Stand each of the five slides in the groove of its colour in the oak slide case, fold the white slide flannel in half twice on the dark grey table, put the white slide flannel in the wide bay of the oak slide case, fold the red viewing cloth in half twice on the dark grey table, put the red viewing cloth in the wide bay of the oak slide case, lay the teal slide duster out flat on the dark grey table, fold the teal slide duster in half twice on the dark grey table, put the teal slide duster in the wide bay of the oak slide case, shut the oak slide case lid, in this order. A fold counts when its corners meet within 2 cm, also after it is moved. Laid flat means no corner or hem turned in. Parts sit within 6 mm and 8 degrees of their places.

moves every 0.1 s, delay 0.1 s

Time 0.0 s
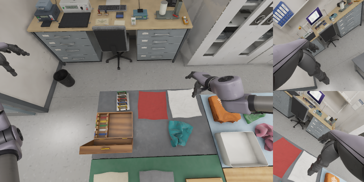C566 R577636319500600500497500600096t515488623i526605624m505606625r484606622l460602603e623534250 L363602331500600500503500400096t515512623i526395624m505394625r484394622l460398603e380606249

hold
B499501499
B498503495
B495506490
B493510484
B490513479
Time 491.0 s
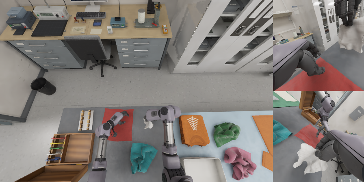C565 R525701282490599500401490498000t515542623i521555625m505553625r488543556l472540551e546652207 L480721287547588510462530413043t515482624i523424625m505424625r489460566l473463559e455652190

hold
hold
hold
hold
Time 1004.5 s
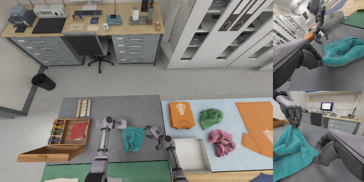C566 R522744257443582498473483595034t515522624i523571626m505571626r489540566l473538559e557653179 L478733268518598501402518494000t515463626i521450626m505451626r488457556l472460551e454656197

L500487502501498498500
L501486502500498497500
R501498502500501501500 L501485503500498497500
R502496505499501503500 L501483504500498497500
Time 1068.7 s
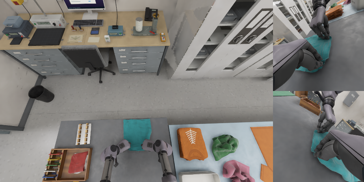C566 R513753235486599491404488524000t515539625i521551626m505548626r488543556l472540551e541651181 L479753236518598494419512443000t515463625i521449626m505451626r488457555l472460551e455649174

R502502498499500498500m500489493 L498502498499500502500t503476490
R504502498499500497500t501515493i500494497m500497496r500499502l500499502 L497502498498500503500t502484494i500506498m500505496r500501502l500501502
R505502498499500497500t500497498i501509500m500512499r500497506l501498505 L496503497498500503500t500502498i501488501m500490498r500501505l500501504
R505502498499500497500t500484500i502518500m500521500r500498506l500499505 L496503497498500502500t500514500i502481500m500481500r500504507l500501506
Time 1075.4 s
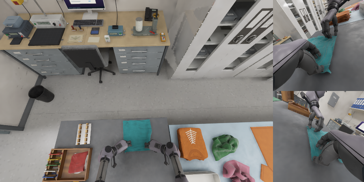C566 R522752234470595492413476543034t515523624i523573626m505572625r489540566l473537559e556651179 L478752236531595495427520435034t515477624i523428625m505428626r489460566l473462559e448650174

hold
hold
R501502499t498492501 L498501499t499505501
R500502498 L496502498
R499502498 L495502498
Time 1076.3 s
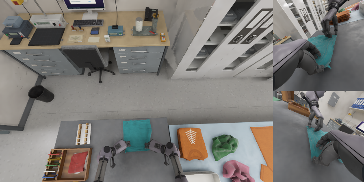C565 R522752234470595492413476543036t515522624i523573626m505572625r489540566l473537559e555651179 L475752235531595495427520435033t516476624i523428625m505428626r489460566l473462559e446650173

L498496499
L499494500t497508501
Rt498493500 L501492502t499502501
L502491503t501496500
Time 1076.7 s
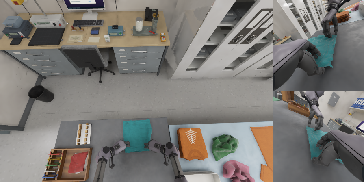C566 R521752234470595492413476543037t515521625i523573626m505572625r489540566l473537559e555651179 L474751235531595495427520435041t513484625i523428625m505428626r489460566l473462559e446649172

L502491503t502494499
hold
Rt499494501
L500500500
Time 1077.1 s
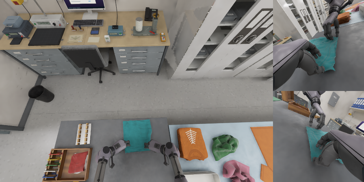C566 R521752234470595492413476543037t514521624i523573626m505572625r489540566l473537559e555651179 L475748236531595495427520435036t515479624i523428625m505428626r489460566l473462559e447649170

hold
L501500499500501499500
L505499495502506498500
Rt499495501 L509499491503510497500
L509502490501507498500
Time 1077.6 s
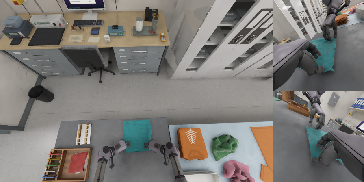C566 R521752234470595492413476543037t515521624i523573626m505572625r489540566l473537559e555651179 L476748235532595495424523440036t515479624i523428625m505428626r489460566l473462559e447649171

L508506492
L505507495500501500500
L503507498
L502505499
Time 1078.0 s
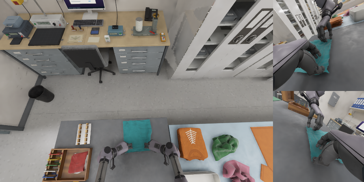C566 R521752234470595492413476543036t515521624i523573626m505572625r489540566l473537559e555651179 L479750232533594494421524444036t515479624i523428625m505428626r489460566l473462559e448649172

L503503499501501499500
L505501499501502498500
L506500500502503497500
L507500500502503497500
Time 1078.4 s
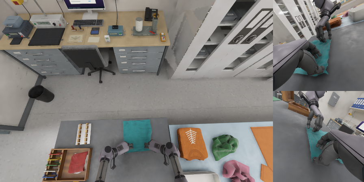C566 R521752234470595492413476543036t515521625i523573626m505572625r489540566l473537559e555651179 L481751232535594495420527446036t515479624i523428625m505428626r489460566l473462559e448650174

L506500500502503498500
L506499499501503497500
L506499499501503497500
L506500500502503497500
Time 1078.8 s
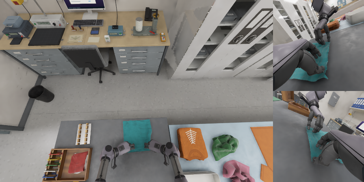C566 R521752234470595492413476543036t515521625i523573626m505572625r489540566l473537559e555651179 L484751232539592495419531450036t515479624i523428625m505428626r489460566l473462559e448651176

Rt500495500 L507500500502503497500
L506499499501503497500
L505499500501503498500
L503500500501502499500
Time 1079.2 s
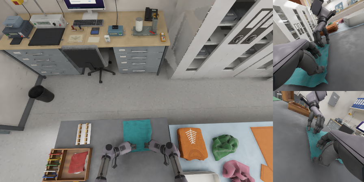C566 R521752234470595492413476543036t515521624i523573626m505572625r489540566l473537559e555651179 L487750232542591496419536454036t515479624i523428625m505428626r489460566l473462559e449651178

hold
Rt499496501
L500500499
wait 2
L497497500499499501500
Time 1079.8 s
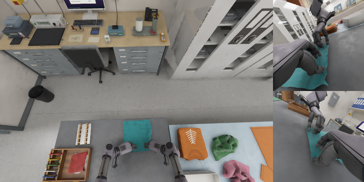C566 R521752234470595492413476543036t515521624i523573626m505572625r489540566l473537559e555651179 L488750232543590496418537456036t515479624i523428625m505428626r489460566l473462559e449652178

L494493501498497502500
L490492502498496504500
L486494502498495505500
L484498502497494505500
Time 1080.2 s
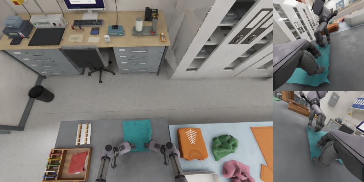C566 R521752234470595492413476543036t515522624i523573626m505572625r489540566l473537559e555651179 L485748232539592495419532451036t515479624i523428625m505428626r489460566l473462559e449650175

L484502501497494505500
L489506500498496504500
L493508499498497502500
L496508500
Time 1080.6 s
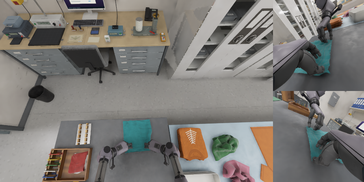C566 R522752234470595492413476543036t515522624i523573626m505572625r489540566l473537559e555651179 L479749233534594494421525444036t515479624i523428625m505428626r489460566l473462559e448649172

L498507500500500501500
L500505500
L500503499
Rt500496501 L498502499
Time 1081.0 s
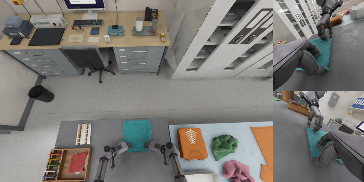C566 R522752234470595492413476543036t515522624i523573626m505572625r489540566l473537559e555651179 L478752233533594494421524443035t515479624i523428625m505428626r489460566l473462559e447650174

L496501499
L495501499
L494501499
L494500499
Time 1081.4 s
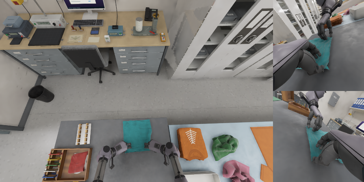C566 R522752234470595492413476543036t515522625i523573626m505572625r489540566l473537559e555651179 L477752232533594494421524443034t515477624i523428625m505428626r489460566l473462559e446650174

L494500499t499503501
L494500499
L494500499t499503501
L494501498
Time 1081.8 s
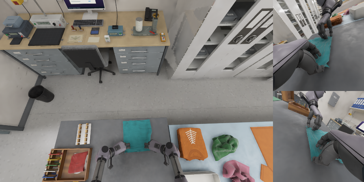C566 R522752234470595492413476543035t515522625i523573626m505572625r489540566l473537559e555651179 L475752232533594494421524443034t515477624i523428625m505428626r489460566l473462559e444650174

Rt499496500 L494500498t499504501
Rt499495500 L496498499
L499496501t499504500
L502493503t500500499
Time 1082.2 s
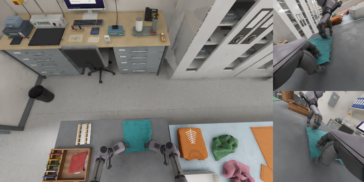C566 R521752234470595492413476543036t515522624i523573626m505572625r489540566l473537559e555651179 L473751232533594494421524444037t515480625i523428625m505428626r489460566l473462559e442650173

Rt499496501 L503490505t500498499
L505490508
L505491510t500499500
L503495507
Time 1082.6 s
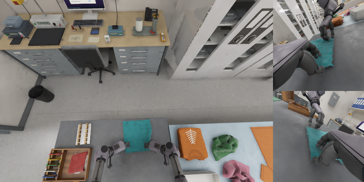C566 R521752234470595492413476543036t515522624i523573626m505572625r489540566l473537559e555651179 L475748235533594494421524443036t515479624i523428625m505428626r489460566l473462559e444649172

L501498503
hold
hold
R500497499500500501500
R500492499501500502500
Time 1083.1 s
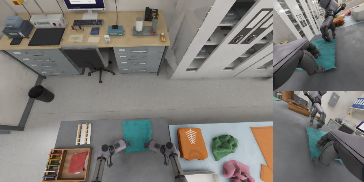C566 R521752234470595492413476543035t515522624i523573626m505572625r489540566l473537559e555651179 L475747236533594494421524444035t515479624i523428625m505428626r489460566l473462559e445650172

R501490500501500503500t500499500
R502490503501500503500t500503500
R504491508501499503500
R507492513500499503500
